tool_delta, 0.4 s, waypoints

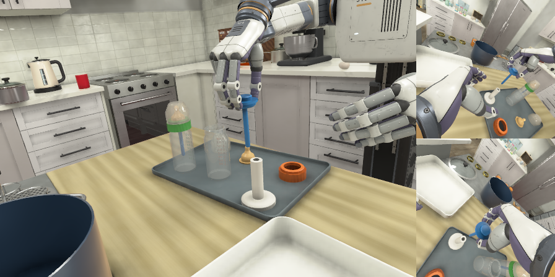R 55 108 502, 1 100 0, -70 1 -72, 42, tips 15 17 124, 24 74 125, 6 75 125, -10 41 57, -22 41 52. L 223 134 441, -62 44 65, 72 0 69, 84, tips 15 3 124, 21 -96 125, 4 -96 125, -12 -97 122, -28 -98 106. Camera 337, -4 33 94, 99 10 0

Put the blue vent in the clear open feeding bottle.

R411465481501500500485t500510499i499495499m500495499r500500500l501500500 L501500501500500500500t500500500i500499500m500500500r500500500l500500500
